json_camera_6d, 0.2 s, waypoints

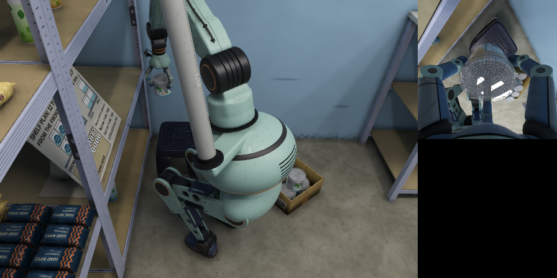R -218 -263 1592, -1 76 65, 95 -20 24, 79, tips 0 -48 147, 43 24 146, -40 23 146. Base. Camera 1393, 2 -75 -66
{"arm": {"position": [-0.218, -0.263, 1.592], "rotation": [-0.311, -0.621, 0.720, 0.951, -0.197, 0.240], "gripper": 0.079, "thumb": [0.000, -0.048, 0.147], "index": [0.043, 0.024, 0.146], "middle": [-0.040, 0.023, 0.146]}, "base": [0.000, 0.000, 0.000]}

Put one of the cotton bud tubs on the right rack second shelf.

{"arm": {"position": [-0.273, -0.283, 1.566], "rotation": [-0.216, -0.648, 0.730, 0.976, -0.130, 0.174], "gripper": 0.065, "thumb": [0.000, -0.034, 0.144], "index": [0.026, 0.013, 0.143], "middle": [-0.025, 0.013, 0.143]}, "base": [0.000, 0.000, 0.000]}
